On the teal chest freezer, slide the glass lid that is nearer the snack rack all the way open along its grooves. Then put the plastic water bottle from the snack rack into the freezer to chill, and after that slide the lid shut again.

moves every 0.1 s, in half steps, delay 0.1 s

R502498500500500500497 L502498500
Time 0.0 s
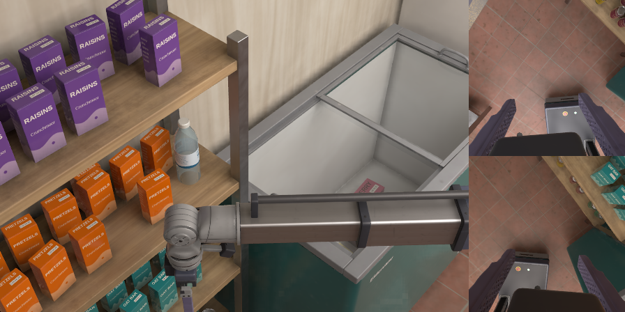C546 R469786421500600500498500600080e494723422 L471786336500600500498500600080e496723337

R506498511500502502500
R514496529499504508494
R526496555500508514500
R536494579501510518494
R543492596501514520500
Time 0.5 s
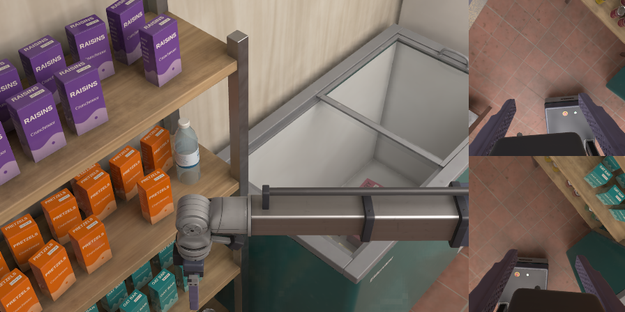C546 R471786426495600500501500600074e499723426 L471786336500600500498500600080e496723337

R548490605502516523497
R548490607502516523500
R548488607503516521496
R547488609503516519500
R548488607503518517497
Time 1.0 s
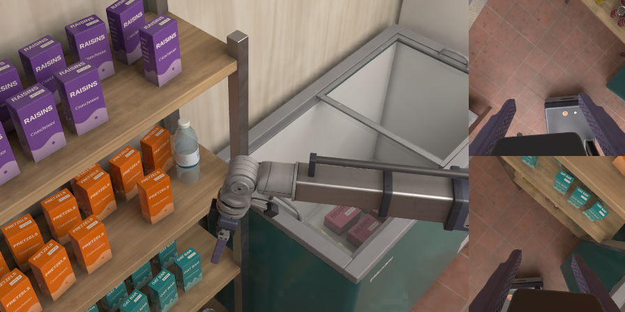C546 R483784455476597503515500599064e521723447 L471786336500600500498500600080e496723337

R548486607503518517500
R550486607506518515497
R552488608506520511500
R551490610505520509497
R549490609503520509500
